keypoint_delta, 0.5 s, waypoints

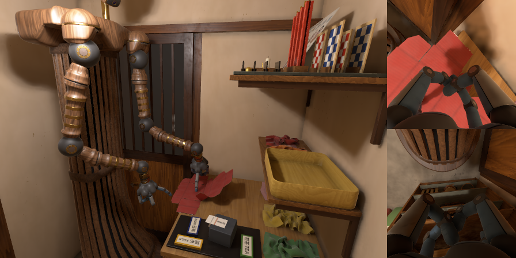R -264 847 1189, 15 99 7, 88 -17 45, 118, tips 0 0 97, 8 4 114, 0 138 162, -12 3 117. L 68 742 1408, 12 90 42, 21 -44 87, 110, tips 0 -11 134, -4 -4 149, 1 -140 160, -5 0 167. Base. Camera 1624, 0 26 96, 100 -2 0

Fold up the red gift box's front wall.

R536503500509508501517485517t500491565i504498413m500503498r498500406 L494515496508472524499506518t500522531i515502378m498509506r511500492 B500500500
